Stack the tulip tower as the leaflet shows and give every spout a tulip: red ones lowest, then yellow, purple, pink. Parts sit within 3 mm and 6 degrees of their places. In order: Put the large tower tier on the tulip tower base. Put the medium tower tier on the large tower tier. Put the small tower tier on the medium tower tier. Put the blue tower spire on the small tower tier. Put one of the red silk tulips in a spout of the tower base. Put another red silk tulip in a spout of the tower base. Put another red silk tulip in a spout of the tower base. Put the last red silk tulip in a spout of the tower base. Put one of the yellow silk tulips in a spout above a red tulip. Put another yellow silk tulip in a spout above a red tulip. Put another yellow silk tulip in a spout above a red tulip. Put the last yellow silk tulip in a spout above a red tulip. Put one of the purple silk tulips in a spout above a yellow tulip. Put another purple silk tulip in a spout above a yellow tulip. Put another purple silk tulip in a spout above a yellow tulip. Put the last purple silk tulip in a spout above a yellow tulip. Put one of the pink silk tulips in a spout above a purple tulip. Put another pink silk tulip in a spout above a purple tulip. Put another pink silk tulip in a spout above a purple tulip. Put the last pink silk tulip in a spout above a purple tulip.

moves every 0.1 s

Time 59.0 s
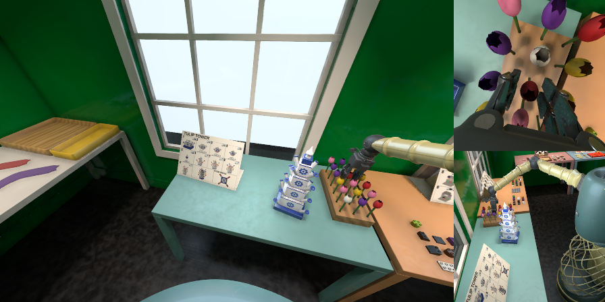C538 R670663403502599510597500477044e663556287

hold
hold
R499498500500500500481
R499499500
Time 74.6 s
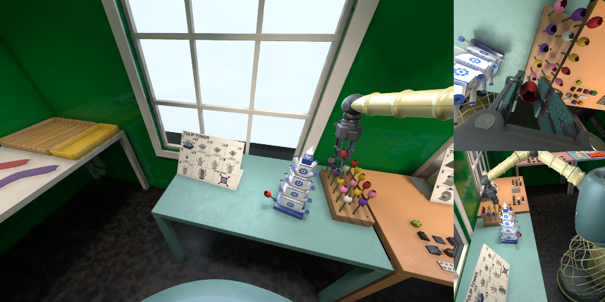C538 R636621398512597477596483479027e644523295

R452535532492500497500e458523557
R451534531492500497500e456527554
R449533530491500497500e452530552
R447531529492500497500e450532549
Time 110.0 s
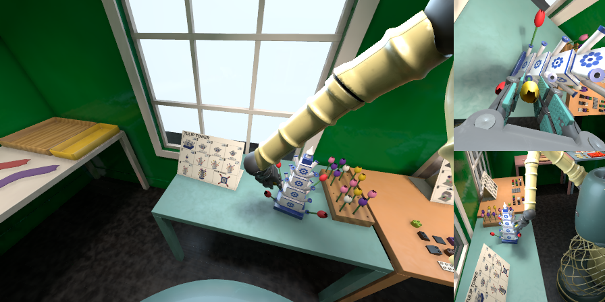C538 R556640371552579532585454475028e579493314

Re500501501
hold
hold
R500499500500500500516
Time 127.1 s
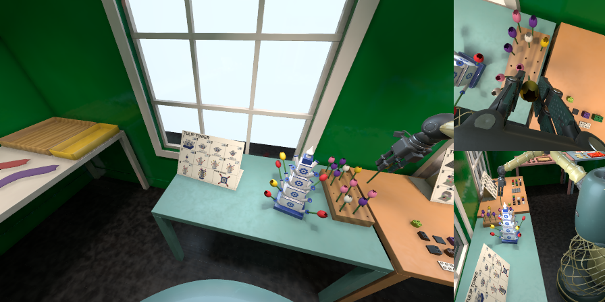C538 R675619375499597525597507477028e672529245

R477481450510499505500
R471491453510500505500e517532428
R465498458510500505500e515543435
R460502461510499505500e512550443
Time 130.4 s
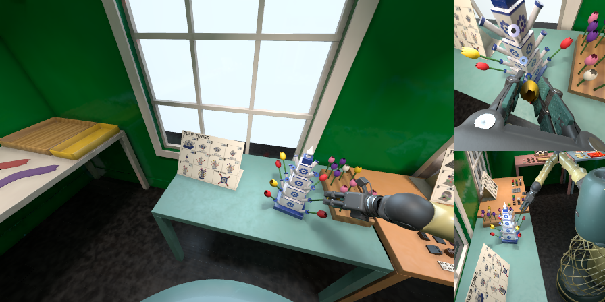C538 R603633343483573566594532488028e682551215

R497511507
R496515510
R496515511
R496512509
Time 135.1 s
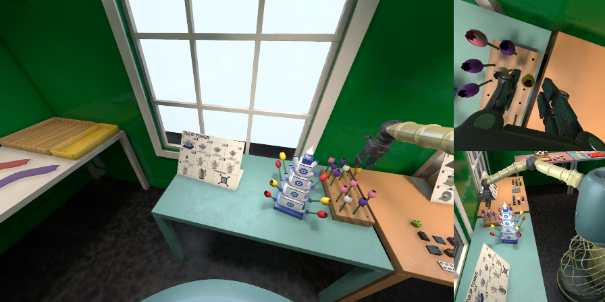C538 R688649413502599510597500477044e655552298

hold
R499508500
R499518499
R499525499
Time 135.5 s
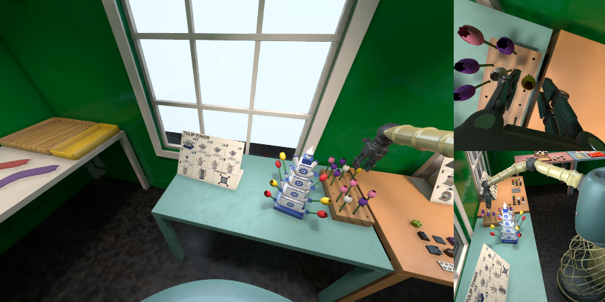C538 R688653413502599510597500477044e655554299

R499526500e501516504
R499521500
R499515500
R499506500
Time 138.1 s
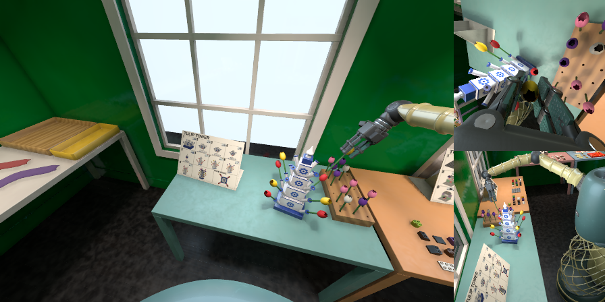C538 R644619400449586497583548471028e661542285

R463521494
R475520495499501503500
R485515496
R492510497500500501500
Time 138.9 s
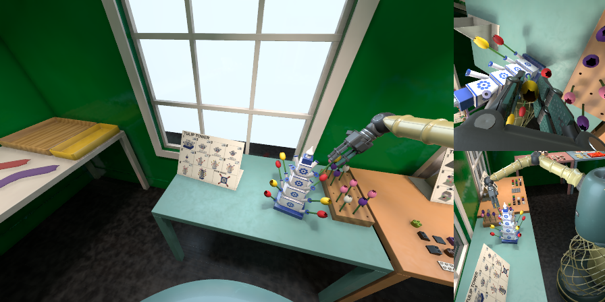C538 R634628397445584496581551470028e662546285

hold
hold
R496502498
R494506496
R493508496
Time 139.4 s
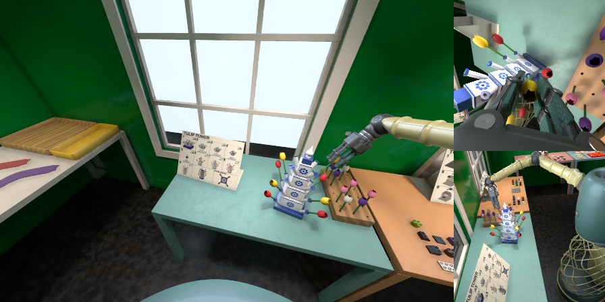C538 R632629397445584496581551470028e662546284

R493508497
R493508498
R495507499
R497503499
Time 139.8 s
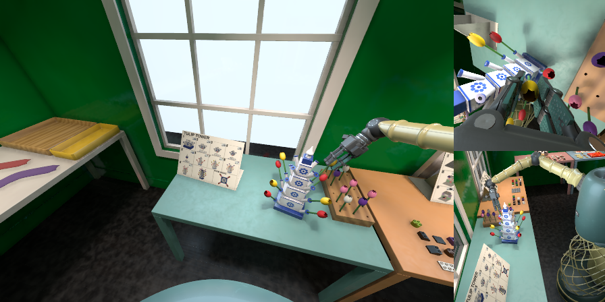C538 R630633396445584496581551470028e663546284

hold
R499499500
hold
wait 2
R496505498
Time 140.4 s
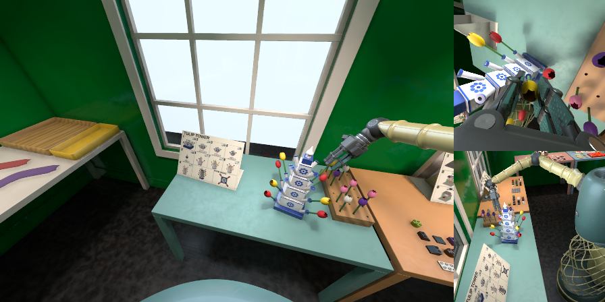C538 R630633396445584496581551470028e663546284

R491511497
R489515497
R489515497e502507500
R491513497
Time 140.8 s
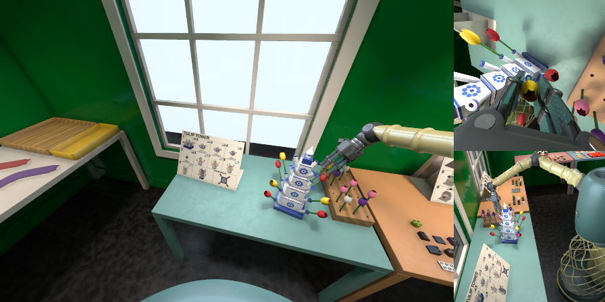C538 R626639395446584496581551470028e663548284

R493510497
hold
hold
hold
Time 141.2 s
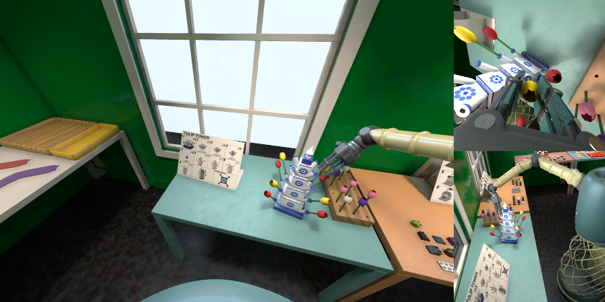C538 R624641394445584496581551470028e663549285

hold
R499500500
R498500500
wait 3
R499501500500500500516
hold
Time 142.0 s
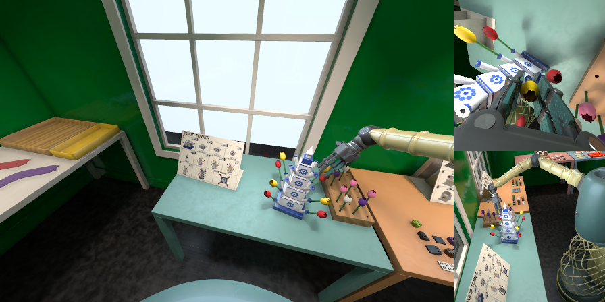C538 R624642394446584496581551470036e663549285

hold
hold
R502494501
R508486503
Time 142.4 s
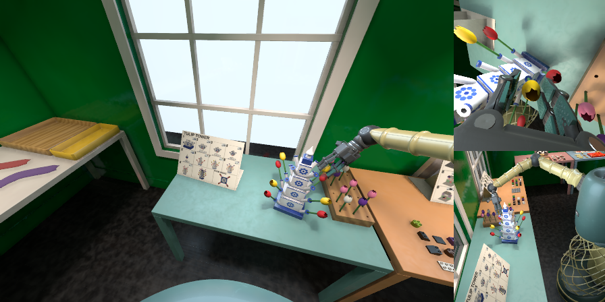C538 R625640394445584496581551470044e663549285

R515477505500500499500
R519472506500500498500
R522474508501500494500
R525482510503499489500e495487501
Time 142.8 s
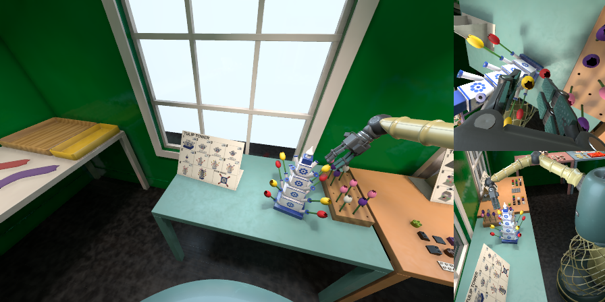C538 R634630397451587497584547471044e662544284

R528490511504499484500
R531498513505499481500
R531506513506499479500
R529515512506499478500
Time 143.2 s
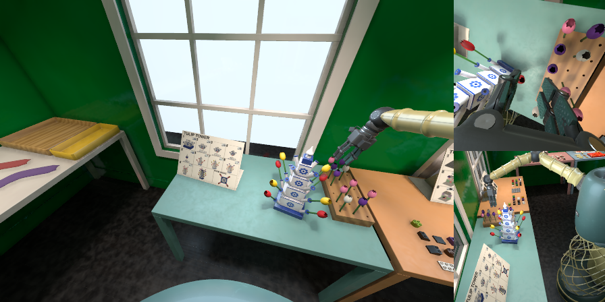C538 R647630403476597503594524475044e659538286

R524522510505500479500
R518525508505500481500e490491509
R511527505504499485500e493497508
R506528502503499490500e496503508
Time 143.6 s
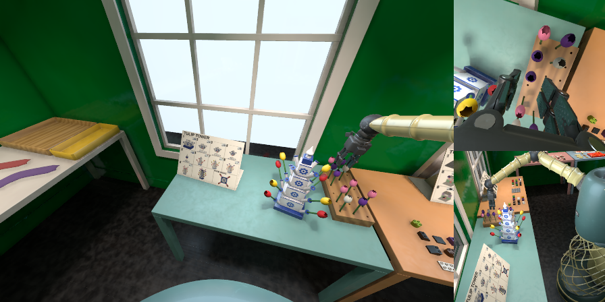C538 R654639406498600509597504477044e655535290

R503527501502500494500
R501522500
R499513500
hold
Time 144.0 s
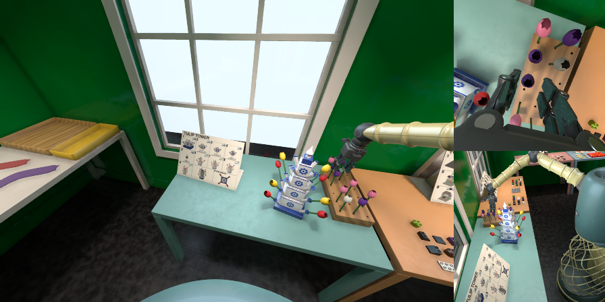C538 R655649406503599510597500477044e654537292

hold
R499500500
hold
hold
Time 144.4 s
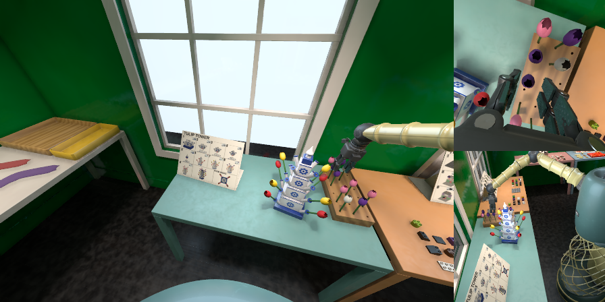C538 R655649406503599510597500477044e654537292

R499509500
R498518501
R498525501
R500526501
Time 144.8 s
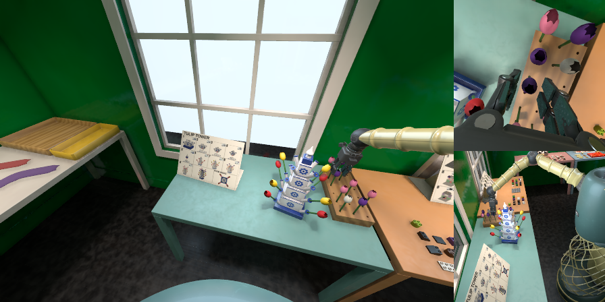C538 R654657406503599510597500477044e653540295

R500522499e502514504
R500514499
R499507499
R499502500
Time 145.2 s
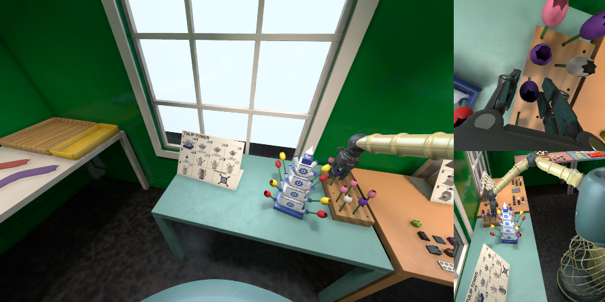C538 R655663406503599510597500477044e653544296

hold
R500499500500500500481
hold
hold
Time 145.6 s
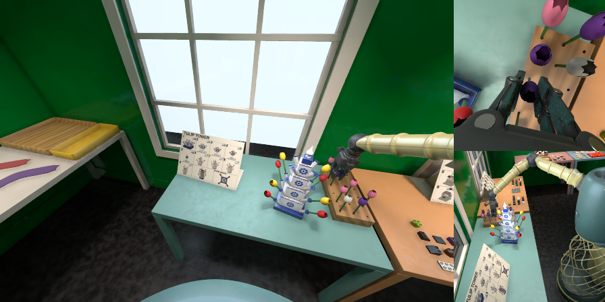C538 R655663406503599510597500477028e653544297

R499499500
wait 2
R499488500
R499476500
R499465499
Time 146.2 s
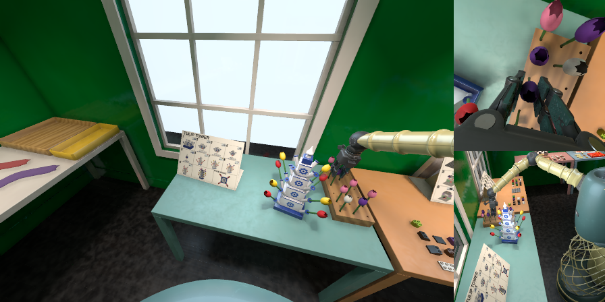C538 R654658406503599510597500477028e653541295

R497460497e502481487
R489454490e502474482
R480452482e501467477
R471449476500500497500e498459473
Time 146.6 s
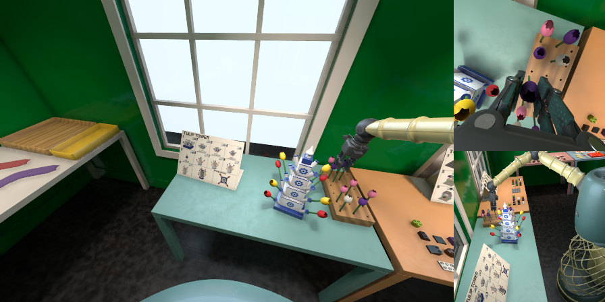C538 R650639402503599511597500477028e654530287

R466450472501499495500
R463453470502499493500
R461455469502500492500e484453473
R459458470502500491500e480455476
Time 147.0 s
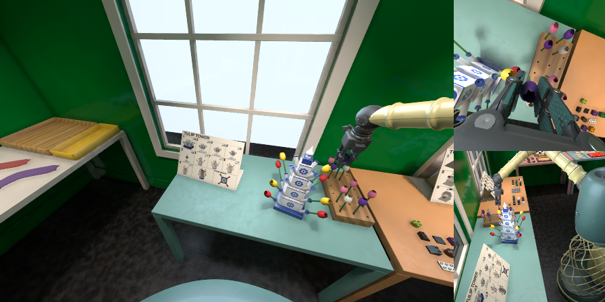C538 R636619390513598515597491477028e650510275

R457459470503500491500e476455478
R455461471503500490500e472455481
R452462471503500490500e467457484
R450465473502500490500e463458487
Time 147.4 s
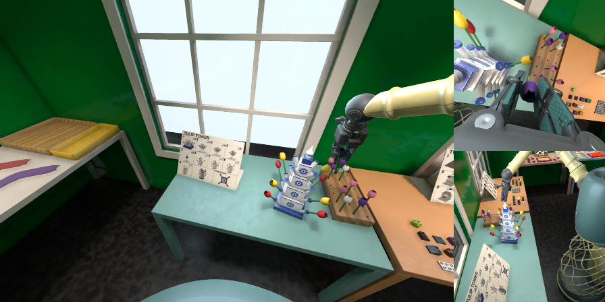C538 R619604379525595520595480476028e638491266

R448468475502499491500e459461490
R445471477503499491500e454462494
R442475478503500490500e450465498
R439481482503500490500e445469505
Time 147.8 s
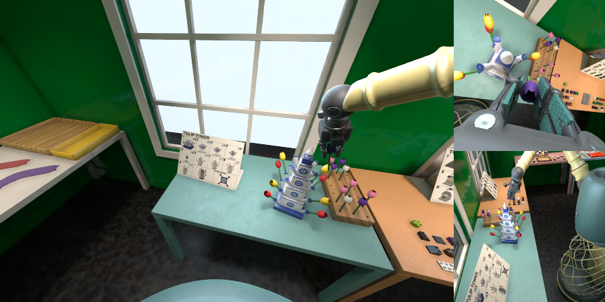C538 R594590367540588526591466476028e619475263

R436487487503500491500e439473510
R435495493503500491500e436479518
R435504498503500492500e434486525
R437515504502500494500e437494533
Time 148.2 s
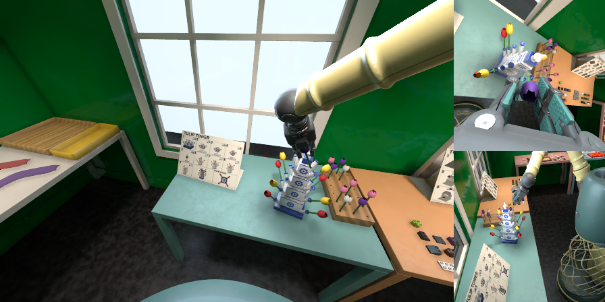C538 R567586363551580530586455473028e592465270

R443525509501499497500e445503538
R457533513500499499500e457511540
R472537514e470516537
R489533511e484515529
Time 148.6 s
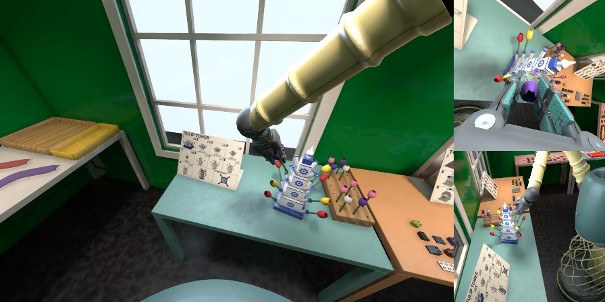C538 R548599368554578531584452473028e572469286

R502526507e495511519
R507517504e501507511
R506510502e501505506
R503505501e501502503
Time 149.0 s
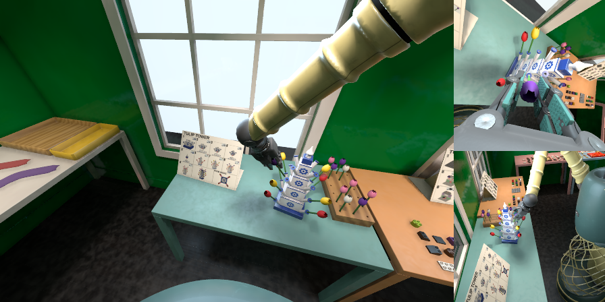C538 R549607370553579531584453474028e570472292

R502503500e501502502
hold
hold
R500500500
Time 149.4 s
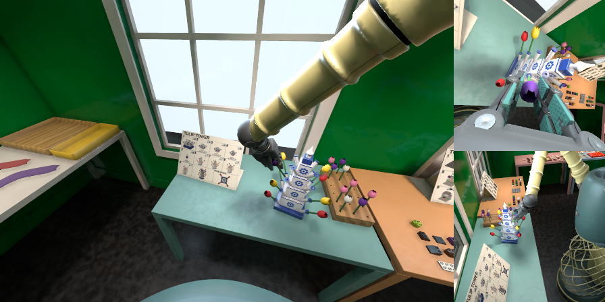C538 R550608371553579531584453474028e571473292

hold
hold
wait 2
R501500500
hold
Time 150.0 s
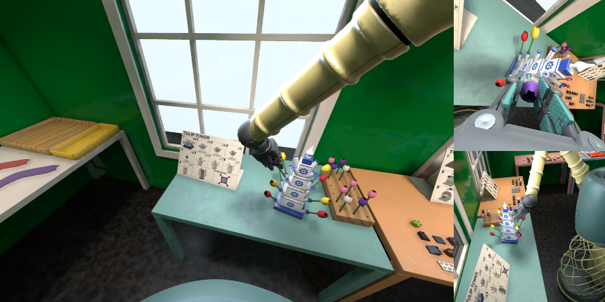C538 R550608371553579531584453474028e571473292

hold
hold
R502504499
R505507499
R506509500
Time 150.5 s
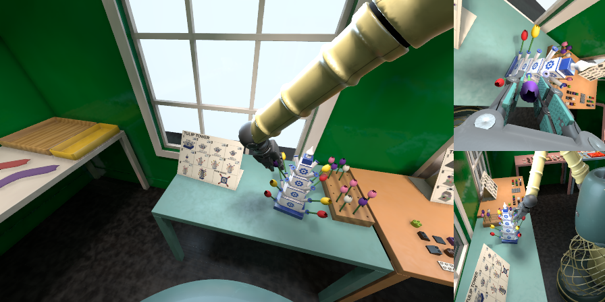C538 R551610370553579531584453474028e571473293

R506509501
R505508502
R504506502
R502503501
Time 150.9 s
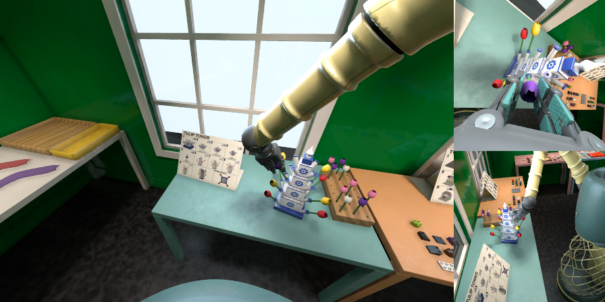C538 R553613371553579531584453474028e571475295

hold
hold
R504506501e503504505
R508512503e504507509
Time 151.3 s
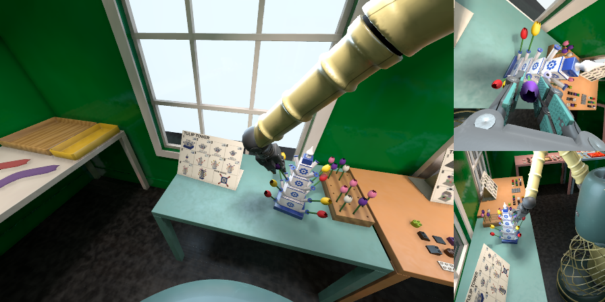C538 R554615371554578531584453474028e572475296

R510516504e503508510
R510515503e502508509
R508512502e502507508
R506509502
